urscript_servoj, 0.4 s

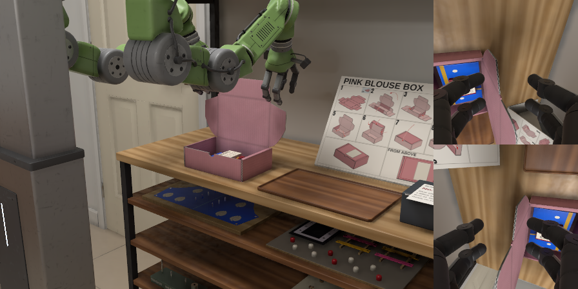R joints -2 0 64 55 55 -123 -135, 616 -127 1018, 33 22 -92, -94 -4 -34, 54, tips 18 -35 147, 18 35 146, -18 35 147, -18 -35 147. L joints -1 0 59 64 57 -128 -129, 605 142 1018, 34 -20 -92, 94 3 34, 54, tips 19 35 146, 18 -35 147, -18 -35 147, -18 35 147. Torso joints 752. Base. Camera -553 -923 1266, 72 64 -28, 67 -75 -1
servoj([-0.0366, 0.0040, 1.1243, 0.9619, 0.9582, -2.1546, -2.3596]) # right
rq_move(146) # right
set_thumb([0.018, -0.035, 0.147]) # right
set_index([0.018, 0.035, 0.146]) # right
set_middle([-0.018, 0.035, 0.147]) # right
set_ring([-0.018, -0.035, 0.147]) # right
servoj([-0.0120, -0.0045, 1.0289, 1.1255, 1.0010, -2.2374, -2.2521]) # left
rq_move(147) # left
set_thumb([0.019, 0.035, 0.146]) # left
set_index([0.018, -0.035, 0.147]) # left
set_middle([-0.018, -0.035, 0.147]) # left
set_ring([-0.018, 0.035, 0.147]) # left
set_torso([0.752])
set_base([0.000, 0.000, 0.0000])

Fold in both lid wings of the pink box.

servoj([-0.0351, -0.0243, 1.0572, 0.9955, 0.9043, -2.0580, -2.4132]) # right
rq_move(176) # right
set_thumb([0.018, -0.027, 0.147]) # right
set_index([0.018, 0.027, 0.147]) # right
set_middle([-0.018, 0.027, 0.147]) # right
set_ring([-0.018, -0.027, 0.147]) # right
servoj([-0.0110, -0.0149, 0.9488, 1.1513, 0.9368, -2.1359, -2.3284]) # left
rq_move(177) # left
set_thumb([0.019, 0.027, 0.146]) # left
set_index([0.018, -0.027, 0.147]) # left
set_middle([-0.018, -0.027, 0.147]) # left
set_ring([-0.018, 0.027, 0.147]) # left
set_base([0.000, 0.000, -0.0002])
